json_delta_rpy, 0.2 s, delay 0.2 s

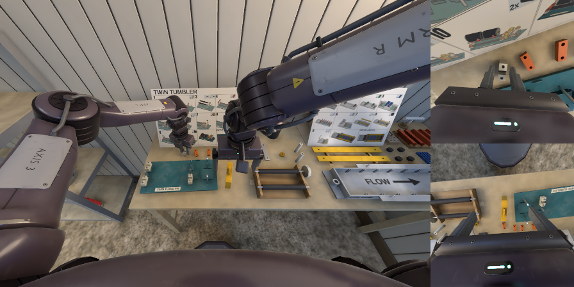R 370 -62 226, 0 0 -100, 0 100 0, 110. L 584 156 23, 0 0 -100, -38 -93 0, 30. Base. Head 0 50. Camera 134 0 625, 64 0 -77, 0 -100 0

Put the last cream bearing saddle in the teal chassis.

{"left": {"position": {"x": -0.8, "y": -0.5, "z": -0.6}}}
